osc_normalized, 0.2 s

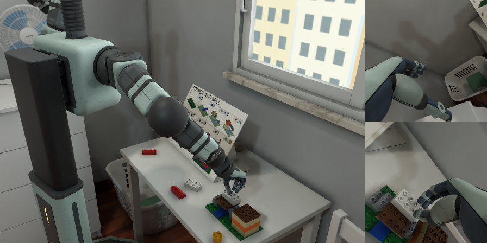R 267 -478 99, 1 1 -100, 96 -28 0, 11, tips 12 27 105, 20 51 105, 5 51 105, -9 34 55. L 277 386 467, 0 0 -100, -100 0 0, 81, tips 13 10 103, 18 -89 104, 3 -90 105, -11 -90 102. Base. Camera -512 -960 792, 67 60 -43, 67 -75 -1

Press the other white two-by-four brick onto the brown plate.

[0.010, 0.084, 0.037, -0.010, -0.004, 0.070, 0.23, 0.000, -0.040, 0.000, 0.000, 0.045, 0.001, 0.000, 0.040, 0.000, 0.000, 0.000, 0.000, 0.000, 0.000, 0.000, 0.000, 0.000, 0.000, -1.00, 0.000, 0.000, 0.000, 0.000, 0.000, 0.000, 0.000, 0.000, 0.000, 0.000, 0.000, 0.000, 0.000, 0.000, 0.000]
